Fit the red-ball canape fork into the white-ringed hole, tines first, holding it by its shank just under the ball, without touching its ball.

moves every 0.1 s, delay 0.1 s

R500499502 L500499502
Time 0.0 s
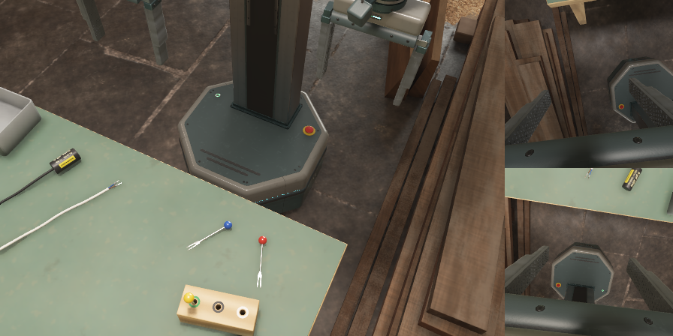C555 R444638413500600500411500545128e373575458 L546641392500600500411500545128e619542422

R499502502 L500501502
R499508502e501510499 L500507501e498508498
R499517501e501518499 L499516501e498516498
R500525501e501526499 L499525501e498524497
R500529501e501529499 L499529501e497526496
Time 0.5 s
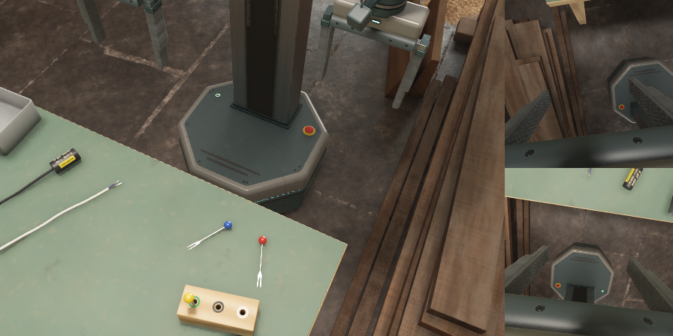C555 R444641413500600500411500545128e372578458 L546644392500600500411500545128e619544422

R500527501e500528499 L500527502e498525497
R499524502e500525500 L500523502e498523498
R499521502e500523500 L500521502e499522499
R499521502e501523500 L500521502e498523499
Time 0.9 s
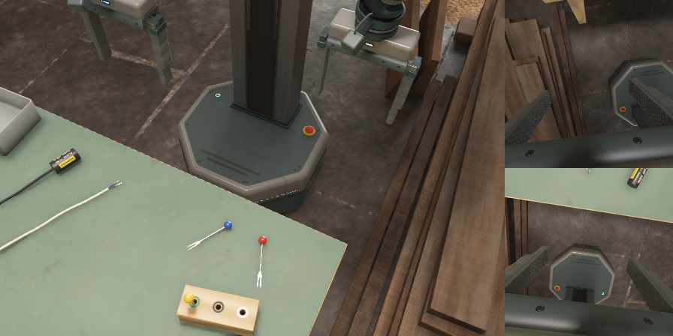C555 R444651412500600500411500545128e373588458 L546654392500600500411500545128e619553421

R500522501e501525499 L500522502e498524499
R500519501e501523499 L500519501e499523500
R500513501e501517499 L500512501e499517500
Le499509500
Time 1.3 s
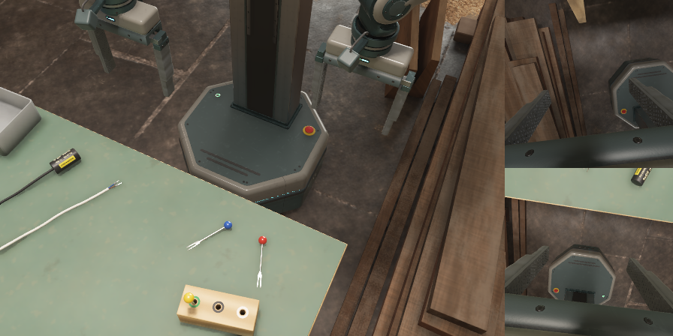C555 R444659413500600500411500545128e373596458 L546662392500600500411500545128e619562422

hold
R500499502
hold
hold
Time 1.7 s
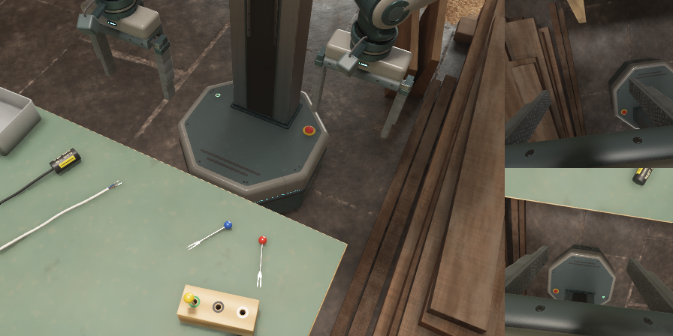C555 R444660413500600500411500545128e373598458 L546663392500600500411500545128e619564422

L495501495499506500472
L490502488497514500500
L481503476495527499500
L473503465493538499500
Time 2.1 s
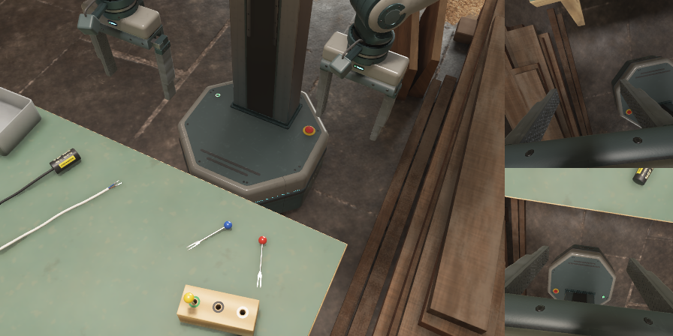C555 R444660413500600500411500545128e373598458 L544664389500600498416501554100e617564421

L465505455492549498500
L461506449491556497500
L459507446490560495500
L459507446489562493500
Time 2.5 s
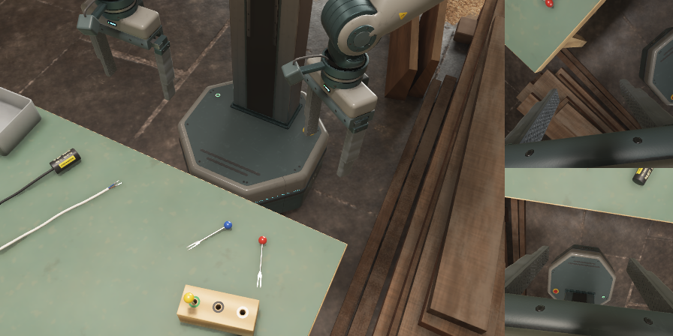C555 R444660413500600500411500545128e373598458 L532666373500599490463510592100e604560411

L460508447488562491500
L461508449488562489500
L464508452488561487500
L467508455488561486500e463510480
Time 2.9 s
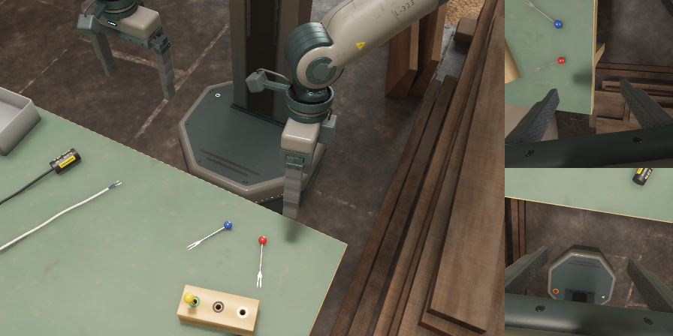C555 R444660413500600500411500545128e373598458 L518670354499597478539521590100e587560401

L471509460488560484500e467511483
L475508465488558483500
L480507473488553482500
L485505480489547483500
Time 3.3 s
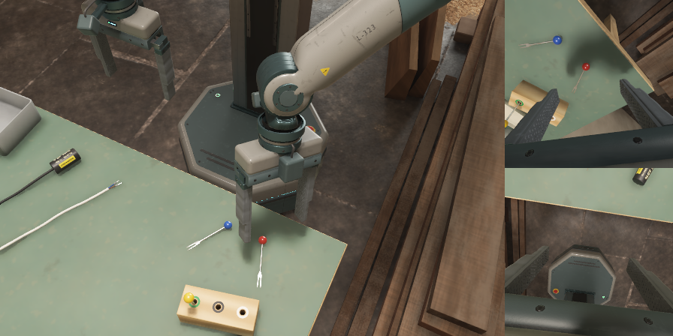C555 R444660413500600500411500545128e373598458 L508674339497594466592516537100e575563394

L490504487491536486500
L494502493494525490500
L498500497497513495500
hold
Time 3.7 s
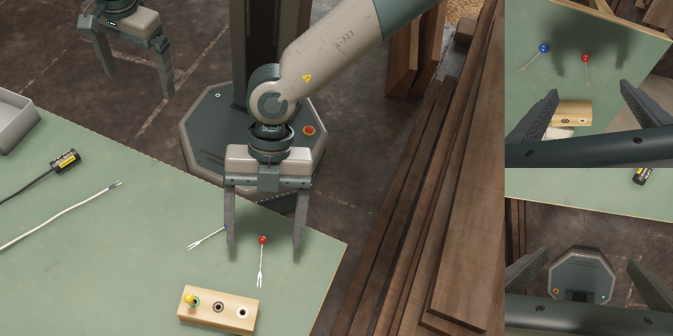C555 R444660413500600500411500545128e373598458 L504675334497591459600501494100e569563393

hold
hold
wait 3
L499498503
hold
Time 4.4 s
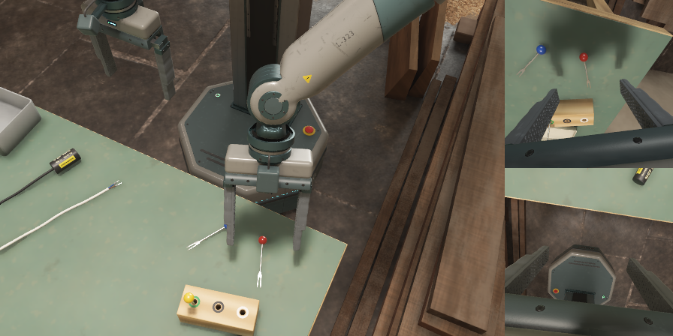C555 R444660413500600500411500545128e373598458 L504675334496591458600501492100e569563393

hold
hold
L499502502499500500460
L499506502499501500460
L499513502500501499460
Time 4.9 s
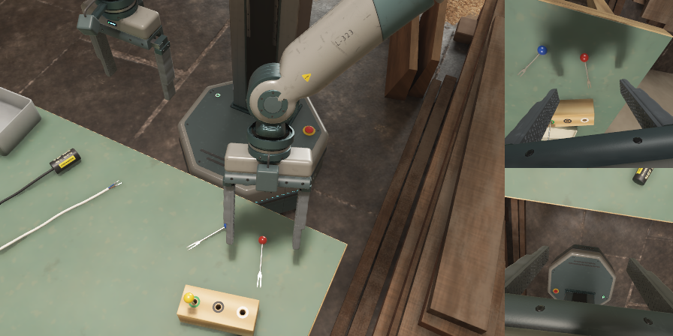C555 R444660413500600500411500545128e373598458 L504675335496591458600501492099e568563393

L499518502500501499464
L499523502
L499525502e494519491
L500523502
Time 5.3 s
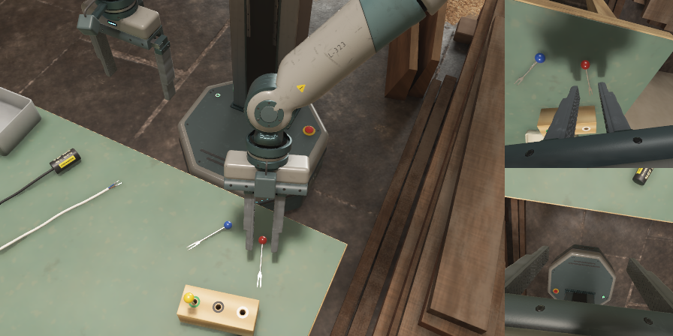C555 R444660413500600500411500545128e373598458 L504682335497591458600500491032e566566391

L500517502
L500510501
hold
hold
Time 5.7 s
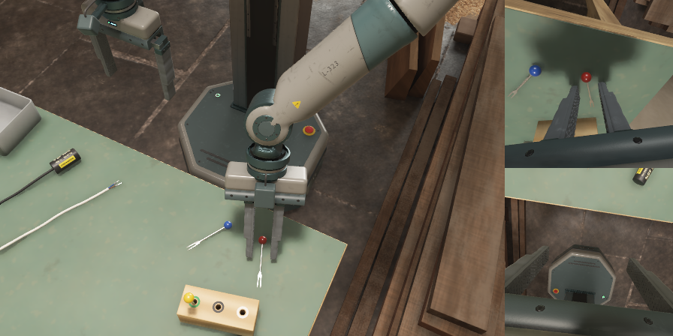C555 R444660413500600500411500545128e373598458 L504689335497591458600500491032e565571389

hold
L500498502500500500468
hold
hold
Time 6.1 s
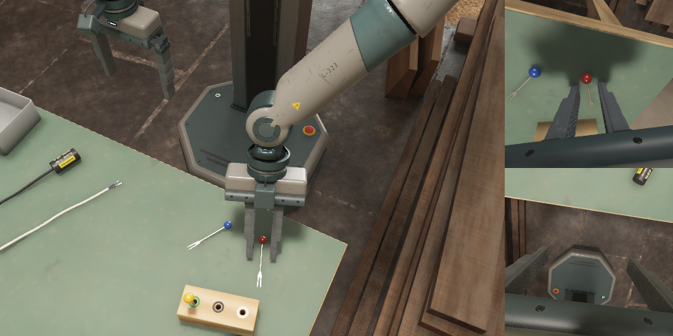C555 R444660413500600500411500545128e373598458 L504689335496591458600500491015e565571388

hold
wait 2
L500495500499499501500
L499491499499496503500
L499484497498488509500
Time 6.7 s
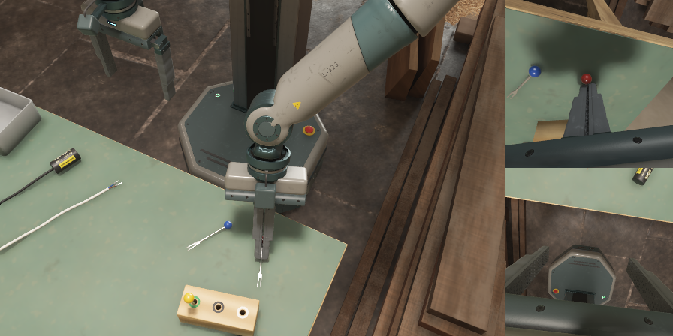C555 R444660413500600500411500545128e373598458 L504689335496591458600500492002e565571389

L499478494498478517500
L498472490497468526500
L498467485498461532500e540515506
L497466481499457536500e537514507
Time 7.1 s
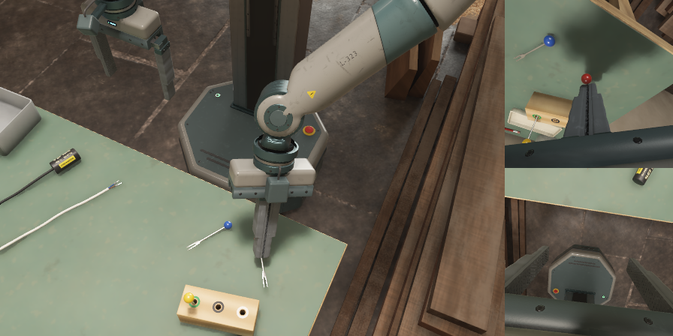C555 R444660413500600500411500545128e373598458 L503681332489588453595523521002e573571390

L496467478501456539500e530511507
L493469477502457541500e522507506
L492471475504458543500e522512505
L492475475507459544500e518515503
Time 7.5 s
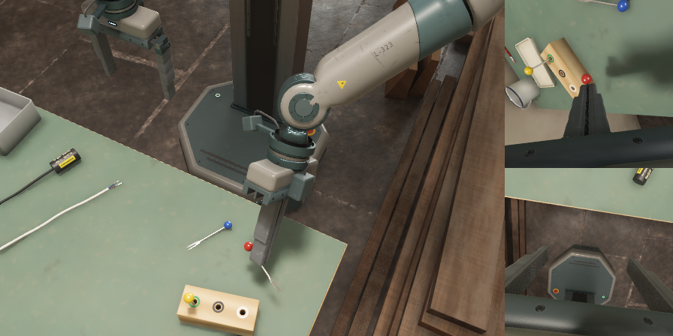C555 R444660413500600500411500545128e373598458 L502670324476580444551559563002e585575393

L493479475509461545500e519523502
L493482477510464544500e515522501
L493486479510467542500e513524500
L493490482511471540500e507518499
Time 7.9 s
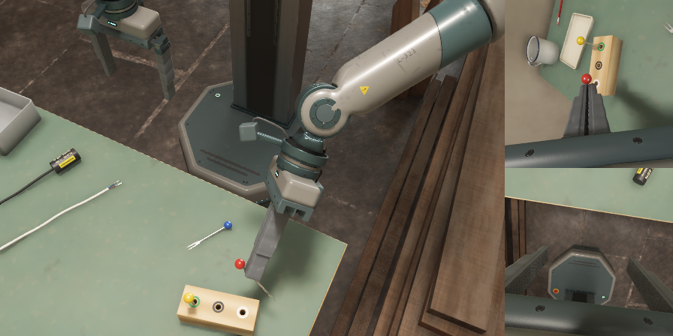C555 R444660413500600500411500545128e373598458 L499663314463569438481560578002e592581395

L493493486511475537500e501511498
L494496488511478534500e498504498
L495498491511481531500e495502497
L495501493511483529500e495502497
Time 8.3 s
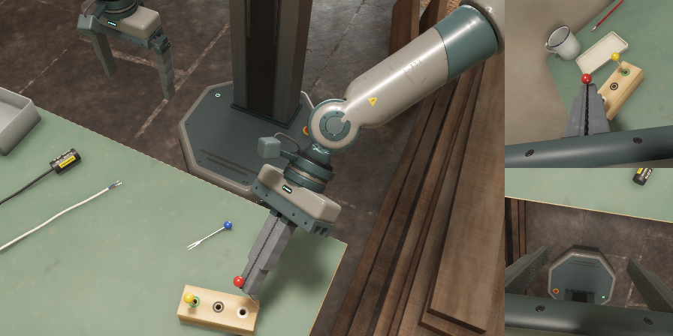C555 R444660413500600500411500545128e373598458 L497661308454559433436531571002e594585395

L496503495510486526500e493502496
L498503497507490519500e492500496
L499502498504494511500
L499500500
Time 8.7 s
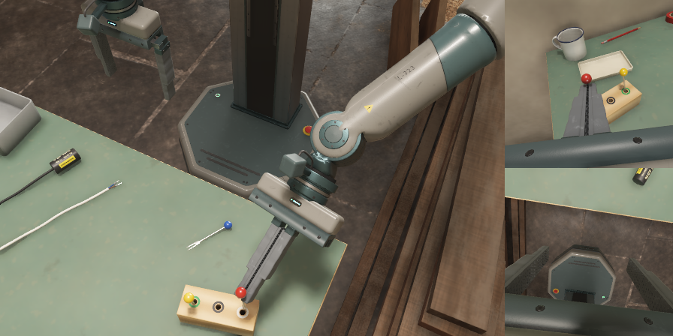C555 R444660413500600500411500545128e373598458 L496662306449552432421503561002e593585394

hold
hold
hold
L499500502e495498498
L498502502e492497497
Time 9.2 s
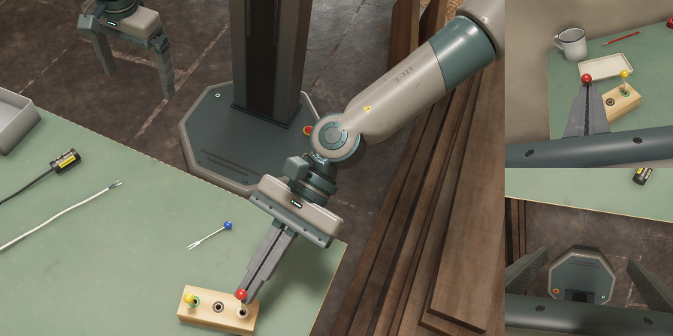C555 R444660413500600500411500545128e373598458 L496662306449552431420500560002e593586394

L498504502e491499496
L499504501e492501496
L500505501e493499497
L500505501e493500497
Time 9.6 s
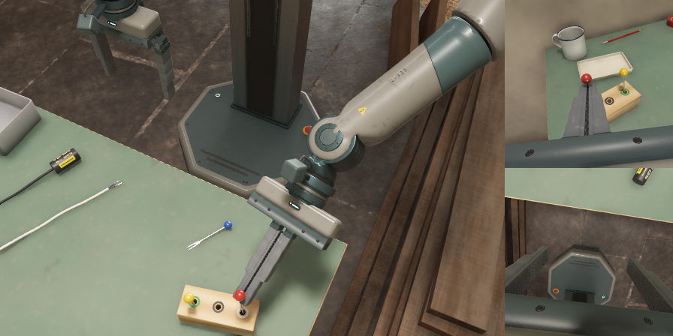C555 R444660413500600500411500545128e373598458 L496664306449552431420500560002e591585393

L500505502e493500497
L500504502e493500497
L500504502e492501496
L499504501e492501496
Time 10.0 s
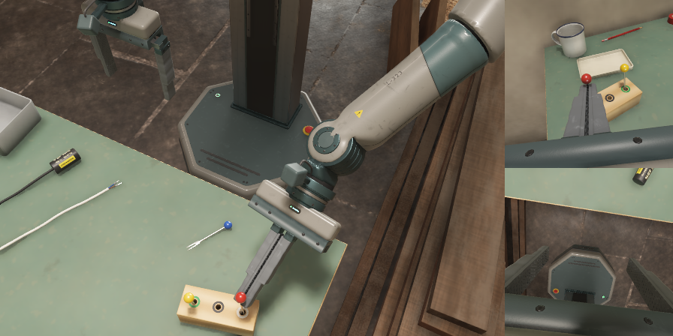C555 R444660413500600500411500545128e373598458 L496667306449552431420500560002e590584393

L499505501e491500496
L500505502e493500497
L500505502e493500497
L500504502e493500497
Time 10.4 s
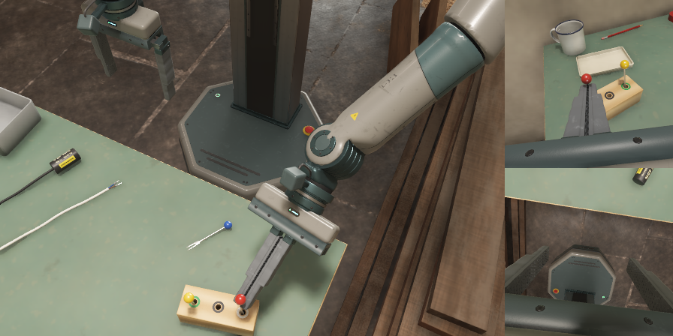C555 R444660413500600500411500545128e373598458 L496669306449552431420500560002e588584392

L500505501e492499497
L500505501e490500496
L500505501e490500496
L500505501e490500496
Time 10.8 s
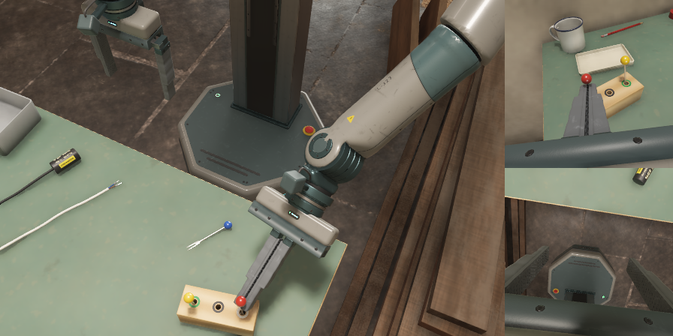C555 R444660413500600500411500545128e373598458 L496671306449552431420500560002e586583391

L500505502e490500496
L499505502e492500497
Le492500497
hold
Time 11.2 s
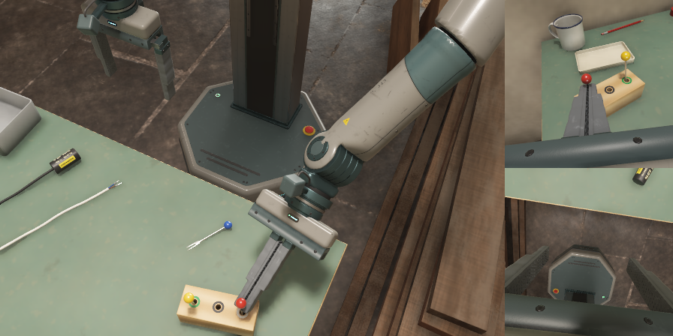C555 R444660413500600500411500545128e373598458 L496673306449552431420500560002e583583390

L500498501
hold
hold
hold
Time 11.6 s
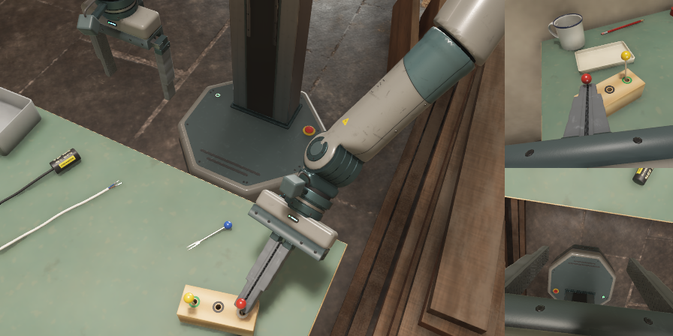C555 R444660413500600500411500545128e373598458 L496673306449552431420500560002e583582390

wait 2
L499498502500500500540
L500499502500500500540
L500499502500500500528
hold
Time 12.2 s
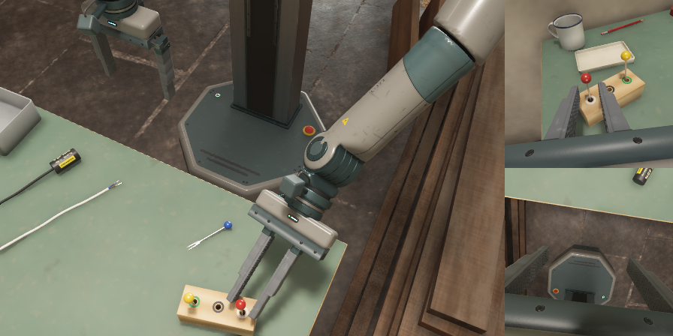C555 R444660413500600500411500545128e373598458 L496673306449552431420500560042e583582390

L500497502
L503494507
L508489513
L515482521
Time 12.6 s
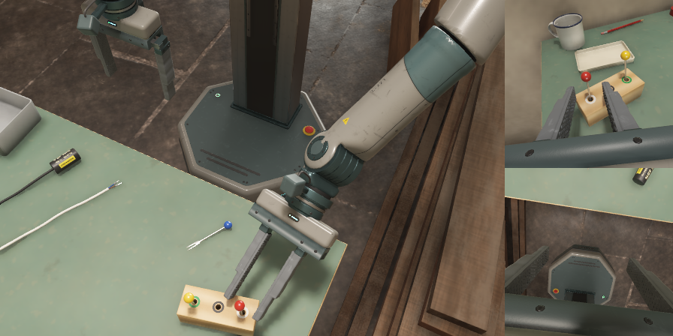C555 R444660413500600500411500545128e373598458 L496673307449552432420500560044e583582391

L520475528
L522470531
L521469530
L517473525
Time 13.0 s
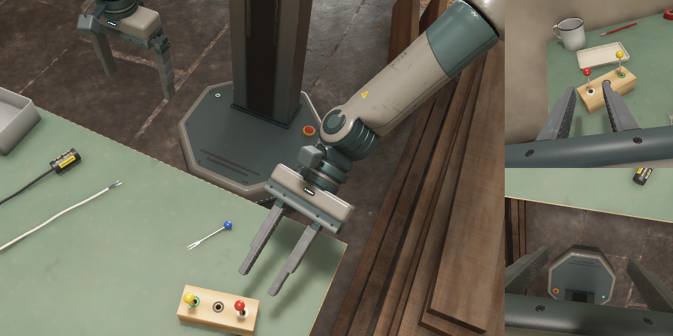C555 R444660413500600500411500545128e373598458 L502666315449552431420500560044e592575396

L513478519
L507487511
L503493505
hold
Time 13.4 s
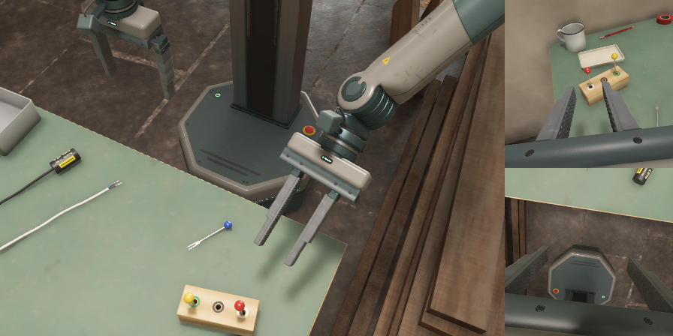C555 R444660413500600500411500545128e373598458 L508658322449552431420500560044e599569403

hold
hold
hold
hold
